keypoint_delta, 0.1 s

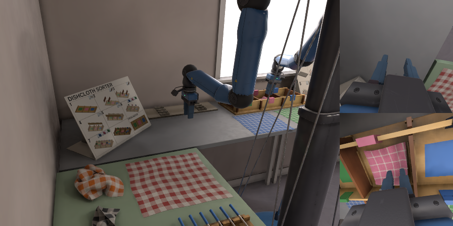R 669 546 1702, -18 98 1, 93 17 31, 17. L 98 527 1269, 0 100 0, 33 0 -94, 40. Base. Camera 629, 0 38 93, 100 0 0

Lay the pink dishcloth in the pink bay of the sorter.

R490479495498503491531502502 L500500500 B500500500
